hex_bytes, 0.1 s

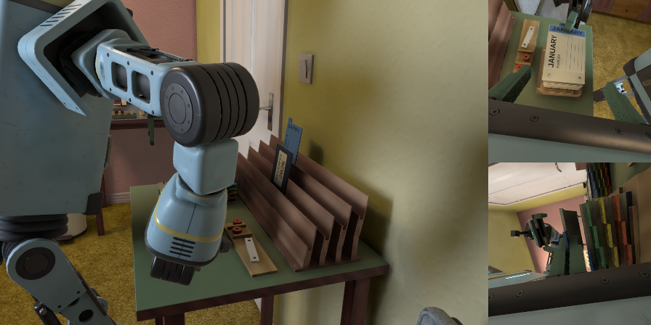R -118 344 757, -3 -8 100, -2 100 8, 3. L -173 245 935, 15 67 -73, -98 0 -20, 110. Base. Camera 470, 1 31 95, 100 -2 0

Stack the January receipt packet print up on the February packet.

800800800800800800FF2800800800800800800000800800800
